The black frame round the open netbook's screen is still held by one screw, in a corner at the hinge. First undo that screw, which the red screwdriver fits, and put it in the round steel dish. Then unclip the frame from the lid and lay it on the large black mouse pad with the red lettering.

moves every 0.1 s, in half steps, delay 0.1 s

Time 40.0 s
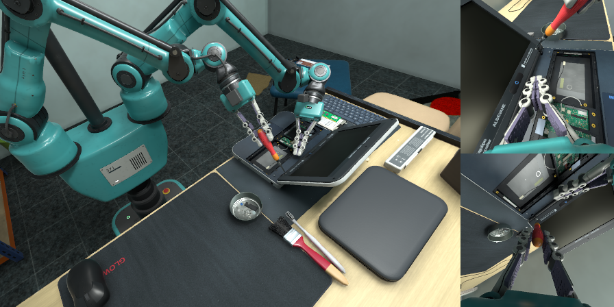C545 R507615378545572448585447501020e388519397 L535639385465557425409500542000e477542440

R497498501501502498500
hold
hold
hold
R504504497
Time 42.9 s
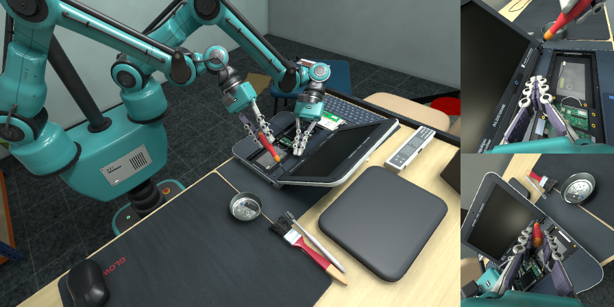C545 R508617378545572447420559512020e390520398 L535639385465557425409500542000e477542440

R499500497438400571500
R497500496438400571500
R499500497438400571500
R500500496438400572500
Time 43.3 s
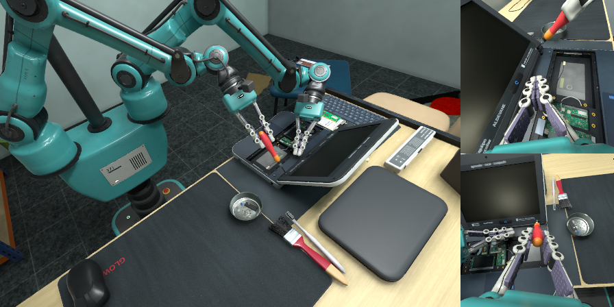C545 R508617378545572447416516449020e390520398 L535639385465557425409500542000e477542440

R500498496438400572500
R500498496438400572500
R500498496440406567500
R499500497458432549500
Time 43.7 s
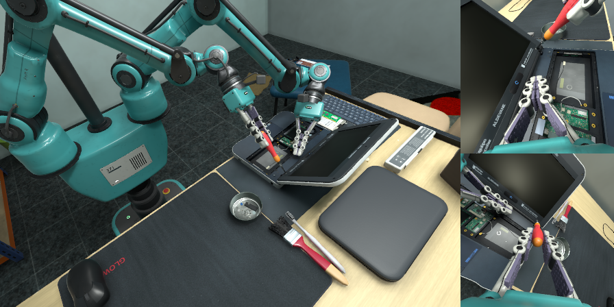C545 R508617378545572448461463416020e390520398 L535639385465557425409500542000e477542440

R499500497477462527500
hold
hold
hold
